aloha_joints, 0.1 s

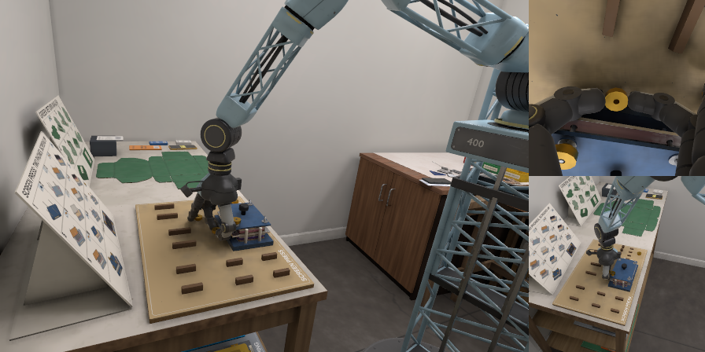R joints 30 63 -11 88 20 31 41, 638 -447 29, 0 -1 -100, -5 -100 1, 23, tips 0 -25 157, 30 108 170, 0 21 159, -30 118 163. Torso joints 715. Camera 1022 241 472, -58 -75 -32, -81 58 9
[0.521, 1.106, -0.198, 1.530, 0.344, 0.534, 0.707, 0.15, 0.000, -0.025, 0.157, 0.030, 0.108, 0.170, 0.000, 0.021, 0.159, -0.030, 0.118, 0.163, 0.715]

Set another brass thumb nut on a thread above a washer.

[0.520, 1.060, -0.205, 1.548, 0.339, 0.567, 0.706, 0.05, 0.000, -0.022, 0.157, 0.030, 0.112, 0.167, 0.000, 0.018, 0.158, -0.030, 0.110, 0.169, 0.715]
